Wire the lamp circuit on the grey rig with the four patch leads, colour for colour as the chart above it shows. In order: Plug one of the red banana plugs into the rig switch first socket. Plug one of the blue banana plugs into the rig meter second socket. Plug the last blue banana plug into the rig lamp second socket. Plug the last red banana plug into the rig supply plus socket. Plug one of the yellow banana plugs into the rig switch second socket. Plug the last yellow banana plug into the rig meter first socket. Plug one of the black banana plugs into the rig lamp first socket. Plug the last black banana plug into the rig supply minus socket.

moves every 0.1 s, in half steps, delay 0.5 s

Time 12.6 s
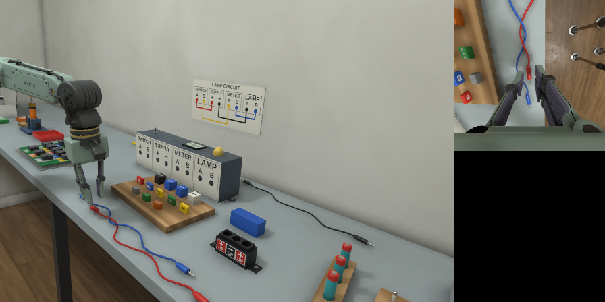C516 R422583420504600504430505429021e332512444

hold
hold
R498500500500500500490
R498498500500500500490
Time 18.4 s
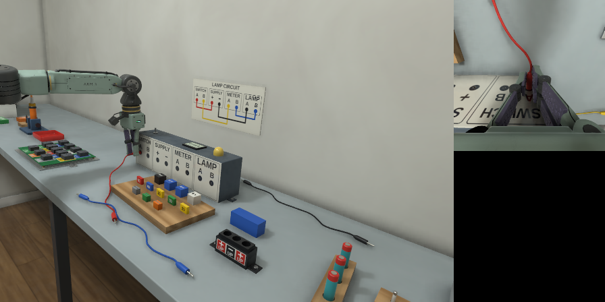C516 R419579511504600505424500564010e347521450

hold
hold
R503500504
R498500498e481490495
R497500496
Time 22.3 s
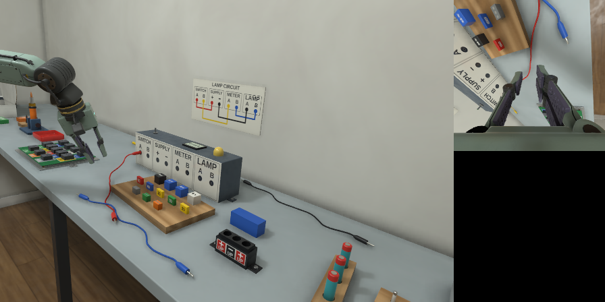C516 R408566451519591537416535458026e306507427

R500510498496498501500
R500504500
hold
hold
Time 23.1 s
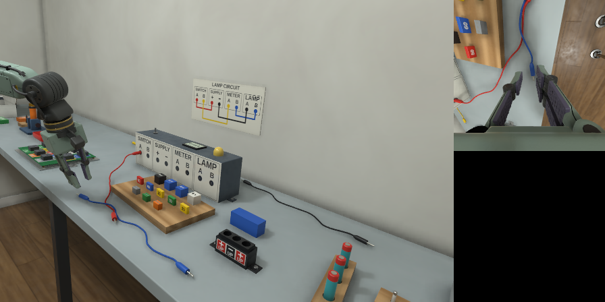C516 R406577434515596523440527425026e307509429

R508538511474484514500
R508550513468480517500
R506550511472484515500
R505544505481490509500e530516522
R502528502e514508510
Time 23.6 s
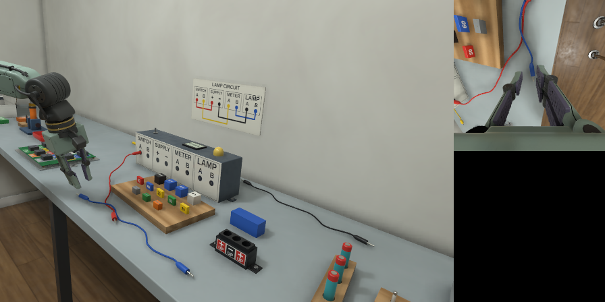C516 R406578435513597520441524423026e308509430

R500516502498498502474
R500508500
hold
hold
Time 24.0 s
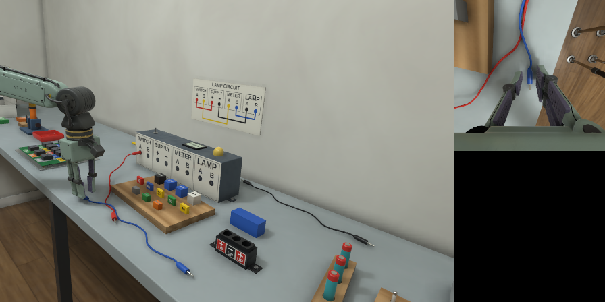C516 R408588437501600502449502414026e316513437

hold
R500500500
hold
hold
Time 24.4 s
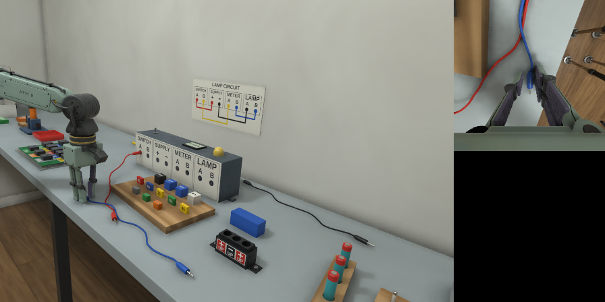C516 R408591437500600500450500413019e319515439

hold
R500492500
R500480502
R501460508506506497500
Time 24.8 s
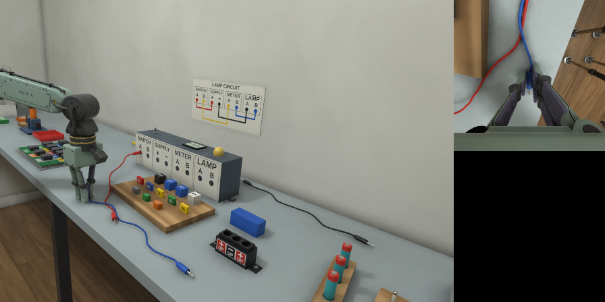C516 R408591437500600500450500413011e319515439

R504442515513514494500
R506418525523528490500
R510400537530538487500e471464468
R514386550543548487500e466464463
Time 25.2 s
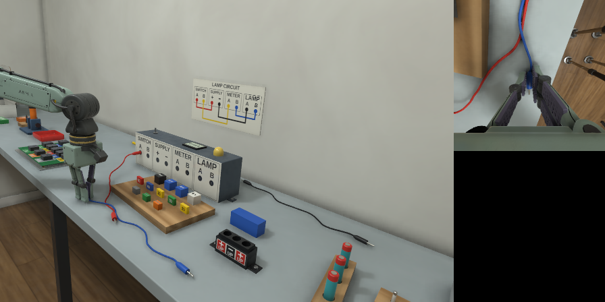C516 R408590437500600500450500413010e319514439

R520380560553556488500e466470463
R529386556558560493500
R544398550554560498500e499512504
R566422536543558505500e531518530
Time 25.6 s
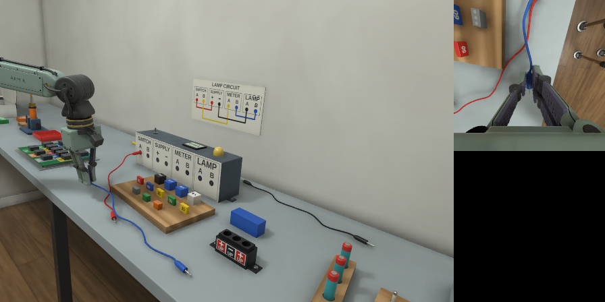C516 R409577441506599511439512422010e316510436

R587446525528558512500e563502541
R609474511514560522500e595484550
R618504502498560529500e618486554
R615538500488560536500e634498554
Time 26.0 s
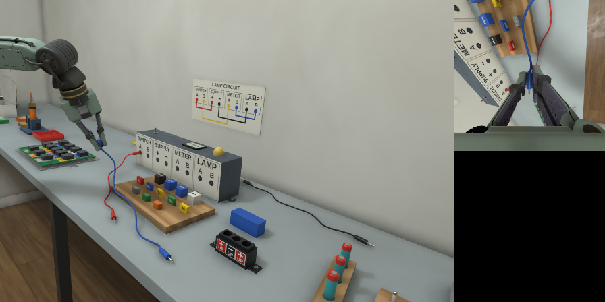C516 R414553452523589540417539461010e309504429

R606560504482560539500
R594584507482560539500
R583596511483556535500
R571604513483550531500e615550522
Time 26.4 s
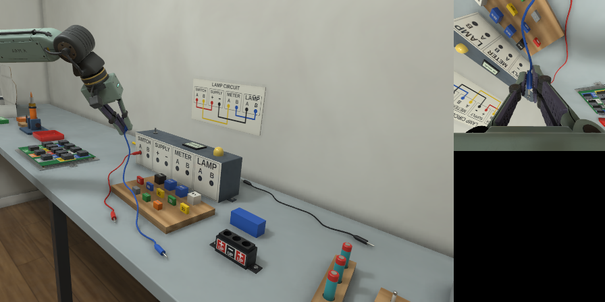C516 R432544456531585542405532504010e321505436

R557596515484540527500
R541582514485528521500
R526566512488516514500
R514544510491506509500
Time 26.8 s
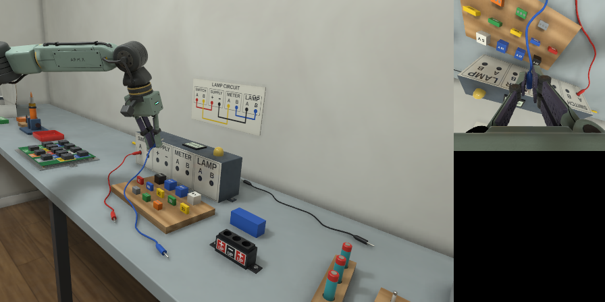C516 R453557457519596520410509542010e349507446

R507526505495502505500
R502512502
hold
hold
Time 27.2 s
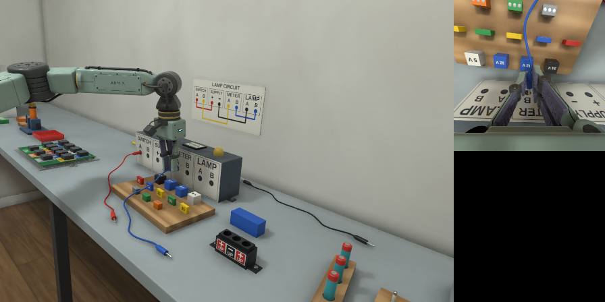C516 R464574460505600506423500563010e370517449

hold
R502500502
R503500504
R505500507
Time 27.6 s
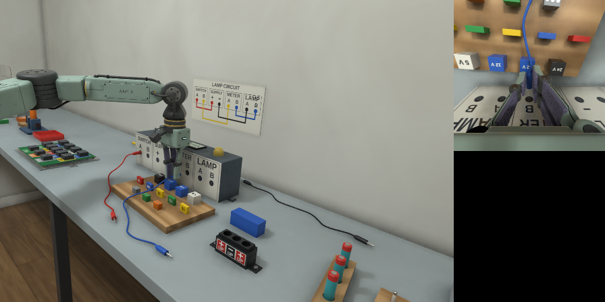C516 R466579461502600502424500565010e375522450

R506500509
R507498509
R507500509
R507500509
R507500509
R507500509e514494498
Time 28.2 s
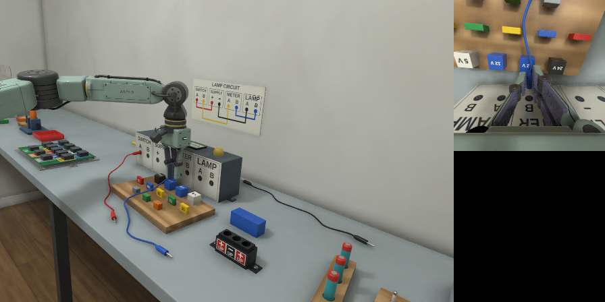C516 R466579462502600502424500565010e375522450

R507500509
R508500511500500500500
R510500513
R510500513
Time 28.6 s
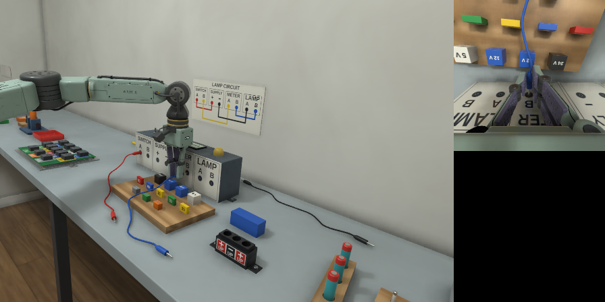C516 R468579464502600502424500565010e377522449

R510500513
R512500512
R512500514
R513500516
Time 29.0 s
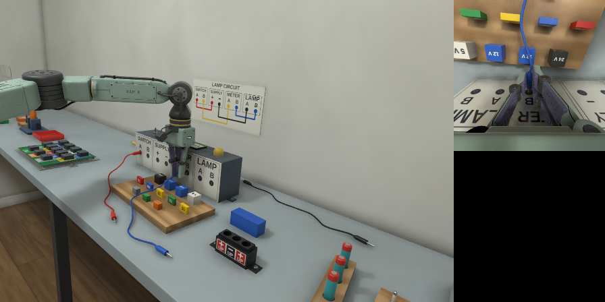C516 R469579465501600502424500565010e379522449

hold
hold
hold
R503500504
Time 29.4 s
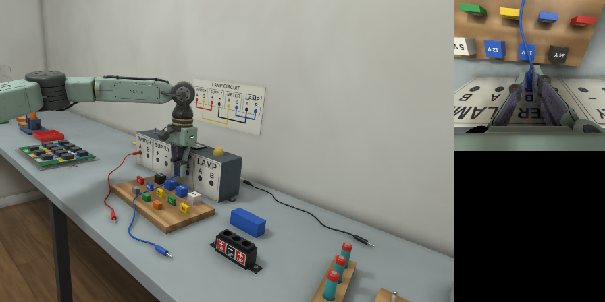C516 R470579466500600501424500565010e381522448

R497500496
hold
R497500496
hold
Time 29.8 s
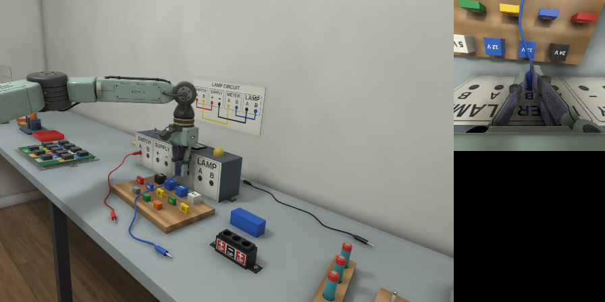C516 R471579467500600501424500565010e382522448

hold
R500500500500500500500
hold
hold
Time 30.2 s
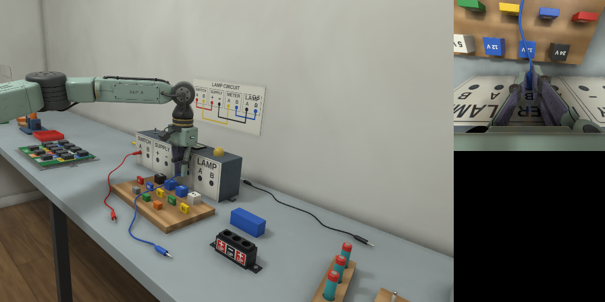C516 R471579467501600502424500565010e381522449

hold
R500500498500500500516
hold
hold
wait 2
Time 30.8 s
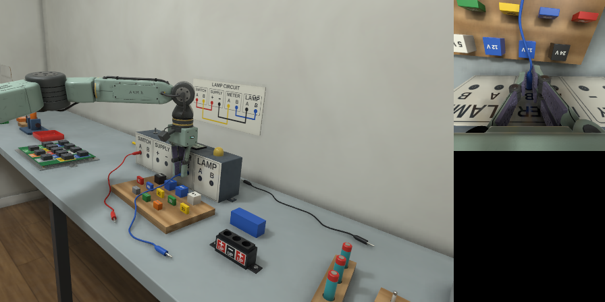C516 R471579467502600502424500565010e381522449

hold
hold
hold
R495494497
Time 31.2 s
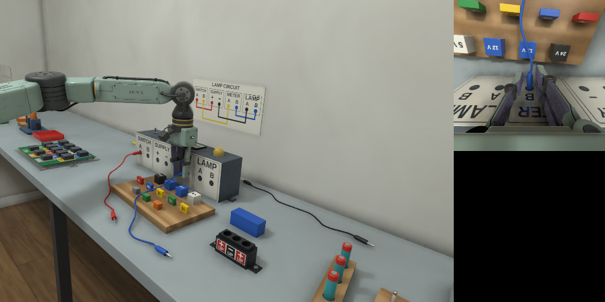C516 R470579467502600502424500565027e381522449

R493486493
R489474483500502500500
R488464474502506498500
R487456455507516493500
R488456437514528486500e448470502
R492460410523544478500e438472502
R496468395528554473500e433478500
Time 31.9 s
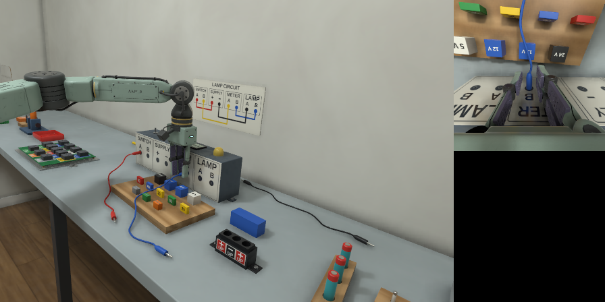C516 R470578466502600502424500565027e380522449

R497480381536562470500e439488499
R500486372540568471500e455488497
R501492366537570478500e477490497
R501498364533570489500e504490497
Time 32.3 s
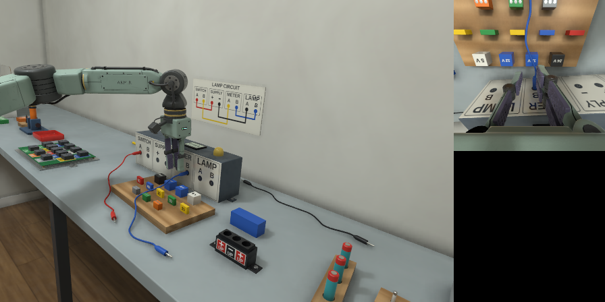C516 R467570457507599507431500573027e373517449

R498506373524564500500e526490498
R497512377517562507500e540488496
R497516389512558512500e548490495
R496524397510554515500e554498496
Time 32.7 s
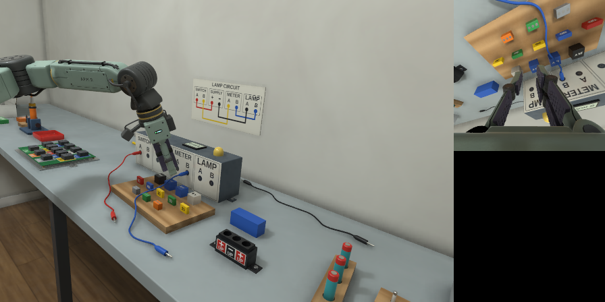C516 R466565434533592523466489593027e361513449

R496532413508546513500e554502494
R497538430506536511500e550504494
R500538449504526510500
R503536465502520510500
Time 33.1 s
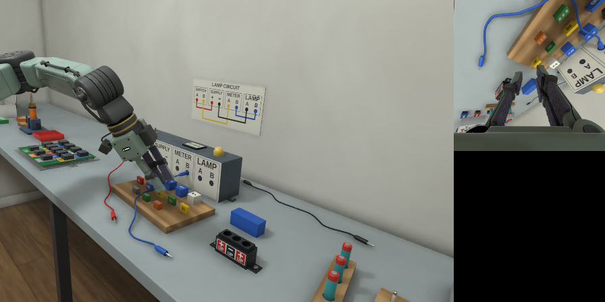C516 R466565408547586521511471595027e364511448

R503528483501512508500
R503520493
R502510500498500502500
hold
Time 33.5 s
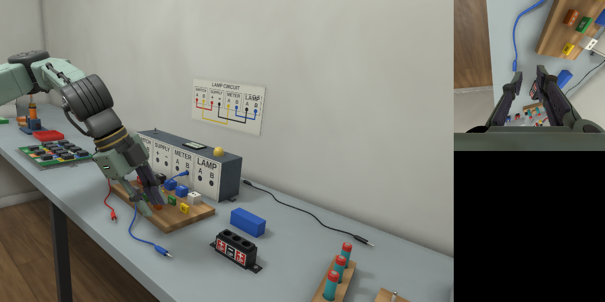C516 R465571390544589512543467584027e375510447

hold
hold
R502506500499500506500
R506512501499500516500
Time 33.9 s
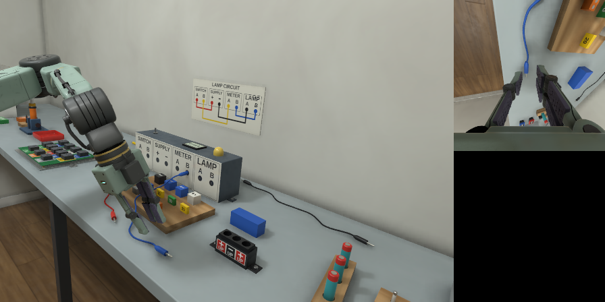C516 R466577385541591509553468579027e381512446

R514522502494500529500
R519530503490500540500
R521536503489500544500
R517538503490500542500e567518477
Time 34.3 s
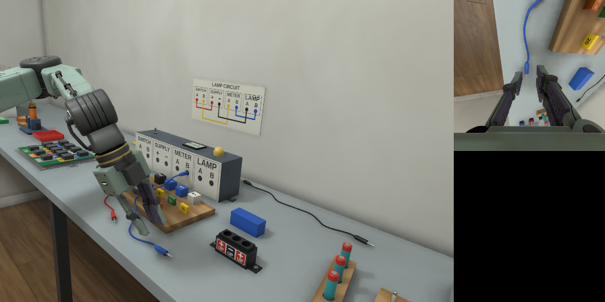C516 R466578385540591508553470579027e381513446

R512536502494500529500
R506532501498500514500
R502522500499500506500
R500514502500500502473
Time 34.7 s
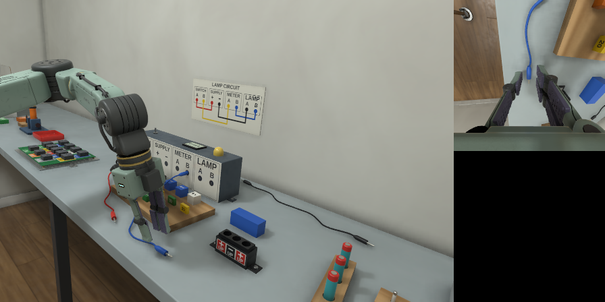C516 R469583385519598504558486580027e389514444

R500506500
R500504500
hold
hold
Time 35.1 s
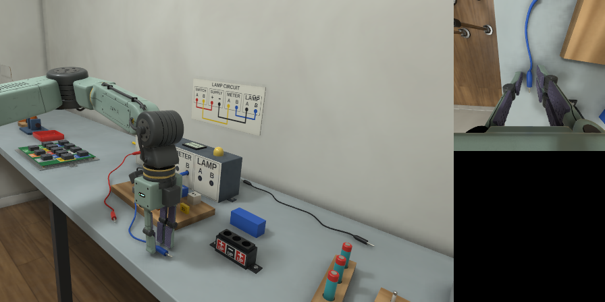C516 R471590386500600500559500581027e400518441

hold
hold
hold
R500492500
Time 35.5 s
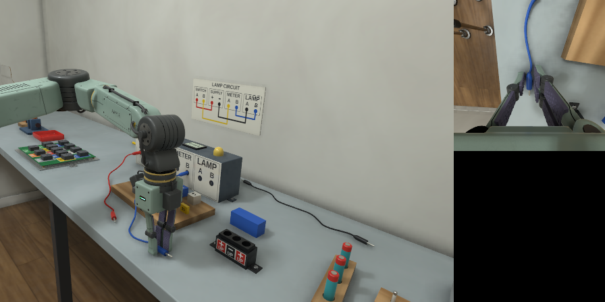C516 R471591386500600500559500581012e400519441

R502480502500498498500
R507462507501492494500
R515448516502484488500e480466501
R527428532504470477500e466454503
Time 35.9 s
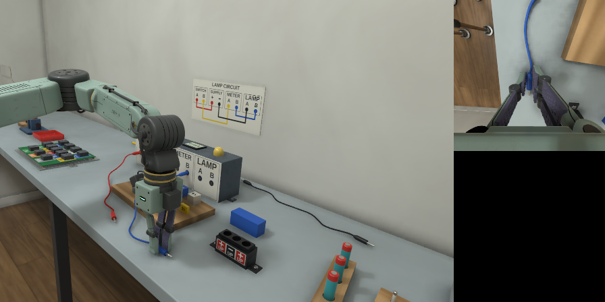C516 R471591386500600500559500581011e400519441

R536416547505456467500e452450505
R541416568503442455500e433460513
R542424588500434451500e425468514
R535432604495430458500e432494519
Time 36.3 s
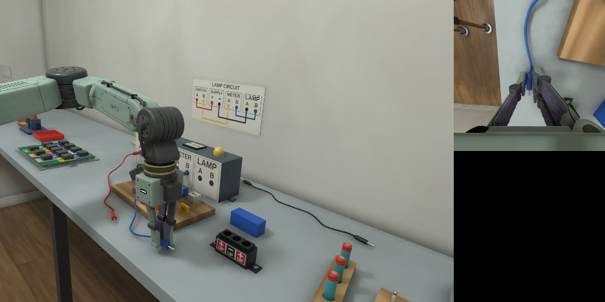C516 R472586387503600501556498583010e399518441

R523442610489430471500e453526522
R513464611482428489500e478524514
R507486608476426504500
R505512596475430518500
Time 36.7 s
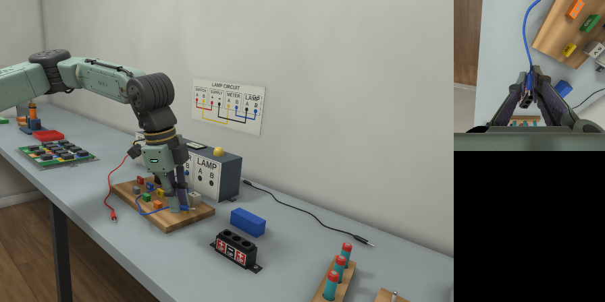C516 R480569398527596509523485596010e390508442

R504536587473432524500
R504562574476442526500e549522492
R505576560479456523500
R507572545485470521500
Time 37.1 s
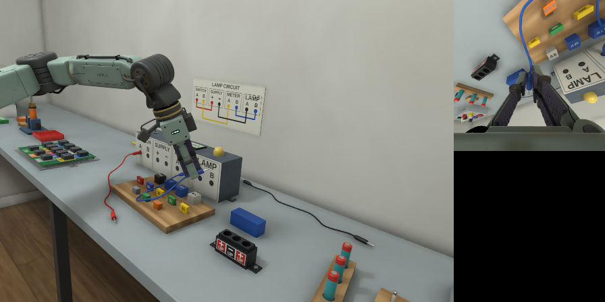C516 R484559420535592516471494595010e380510446

R507560529488482516500
R506536515493492509500
R503520506495498505500
R502508502
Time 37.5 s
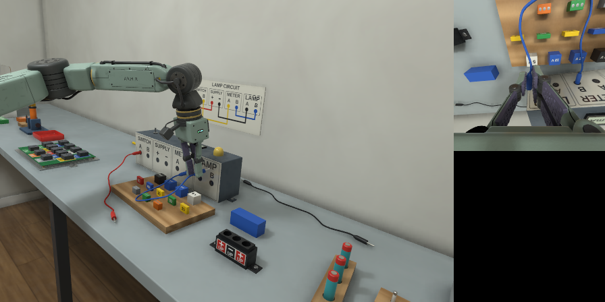C516 R485568437513599510432502573010e386514445

hold
R500500500
hold
hold
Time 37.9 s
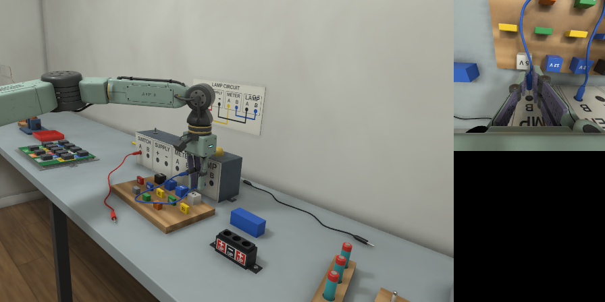C516 R486579443502600503424500565010e394521444

R503500504
R505500505
R505500507500498500500
R507500507
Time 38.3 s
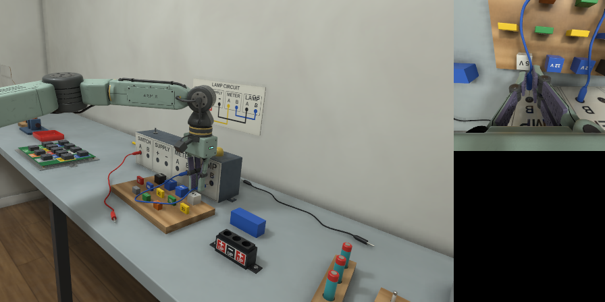C516 R486579443502600502424500565010e395522444

R507500509
R507500509
R507500509
R507500509
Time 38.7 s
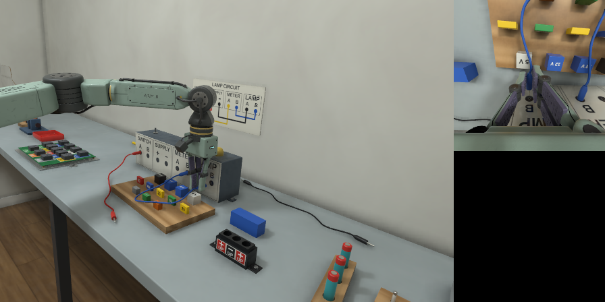C516 R487579444502600502424500565010e395522444

R507500509e510496496
R510500511e507490495
R510500513e510498496
R512500512e512504496
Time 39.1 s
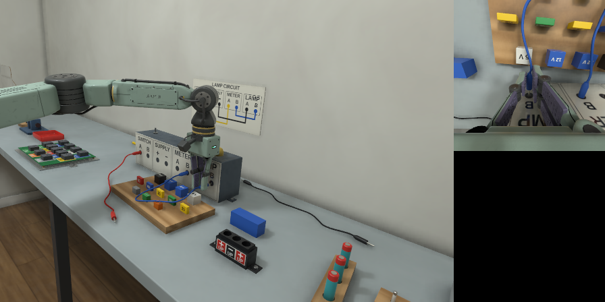C516 R488579446502600502423500564010e397522443

R512500512e512504496
R512500514e510502496
R512500514e508498497
R513500516
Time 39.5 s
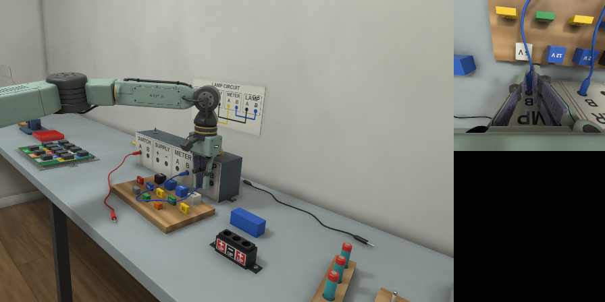C516 R490579447501600502423500564010e398522442

hold
R510500511
R509500509504498497500
hold
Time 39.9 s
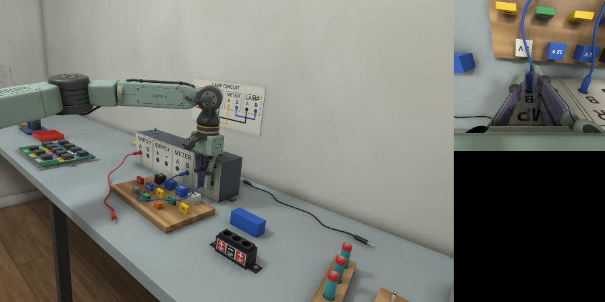C516 R490579448500600500423500564010e400522442

hold
R503500504
R498500498
R495500497
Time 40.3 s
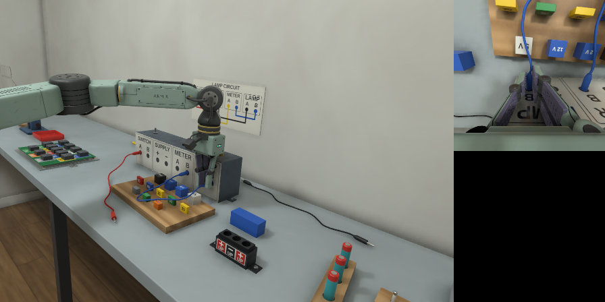C516 R491579449500600501423500564010e401522441

hold
hold
R500498500500500500500
hold
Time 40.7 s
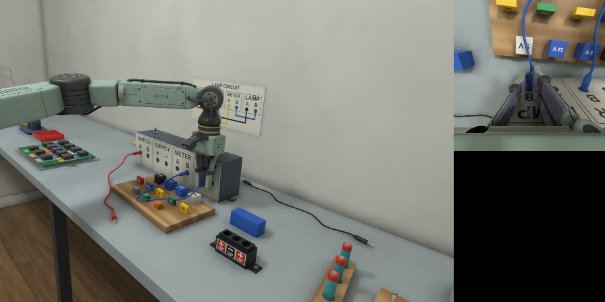C516 R491579449501600501423500564010e401522441

hold
hold
R500500500
hold
hold
hold
R500500500500500500516
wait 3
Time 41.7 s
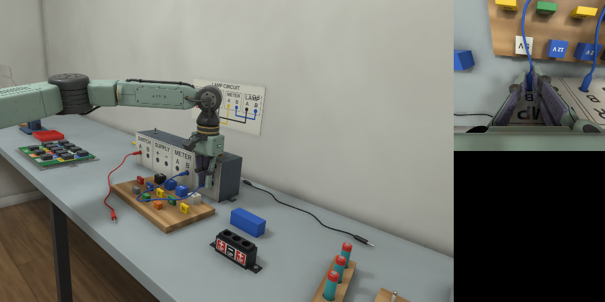C516 R491579449502600502423500564010e400522442

hold
hold
hold
hold
R495494497
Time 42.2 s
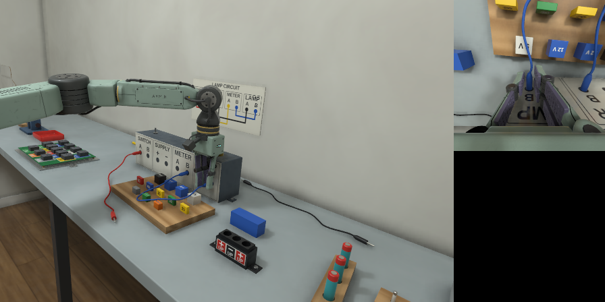C516 R491579449502600502423500564022e400522442

R493486491
R485474484502504498500
R478464479503510495500
R461458474509524491500
R446458466516540483500e411468524
R431464460527560478500e381470527
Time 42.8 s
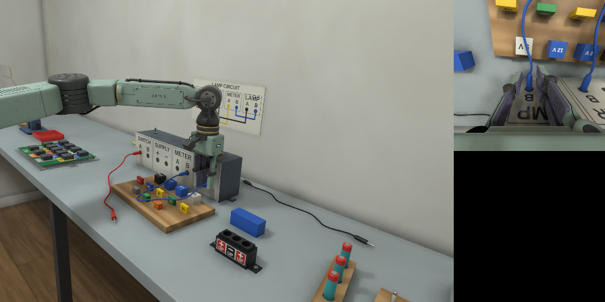C516 R491579448502600502423500564026e400522442

R418472456538576474500e362476522
R408480454547588478500e356482513
R401488451552592486500e357488502
R399496449551592500500e375490493
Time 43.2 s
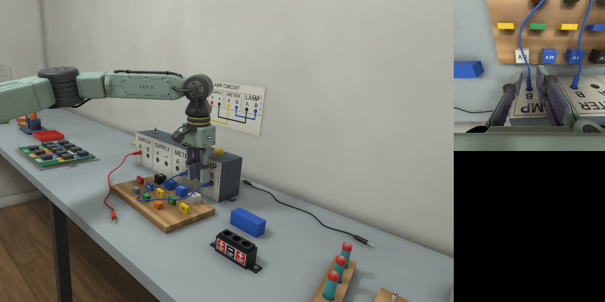C516 R485571444507600506431500572027e392518444

R399506447549590513500e392486485
R399512449541590528500e412482479
R401520451533586539500e432484480
R412528457523578541500e451492483
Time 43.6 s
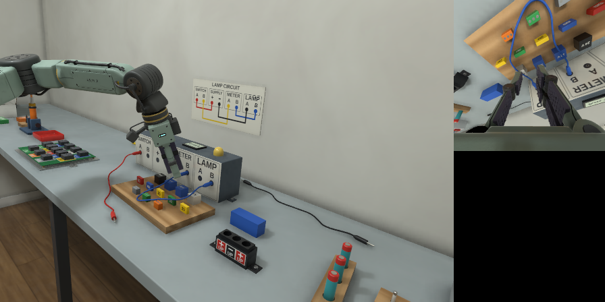C516 R468566435532592524477483596026e366513449

R425534463514568538500e468496487
R445536472507554533500e483500495
R463534484502538524500e494508499
R482528491499520516500e501508506
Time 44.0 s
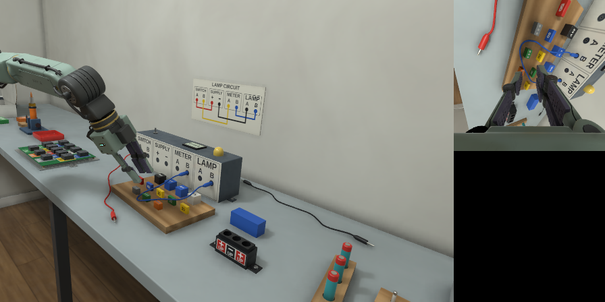C516 R447567424540587529540455580026e342510446

R493520497497508509500e507508505
R500512500e507504503
Re502500500
hold
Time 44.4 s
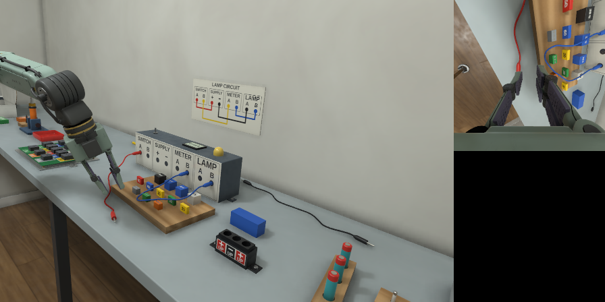C516 R432574417529593523580463548026e334509443

hold
R504508501495500507500
R507518505488500516500
R511534508478500528500
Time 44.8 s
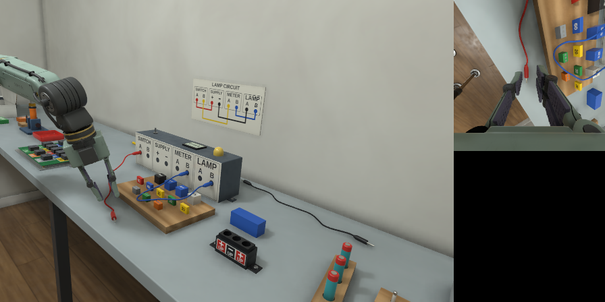C516 R431577416526595520585468543026e334510444

R514546510473500533500
R513550506478500528500
R509544505487500520500
R502530502493500509500e523508504
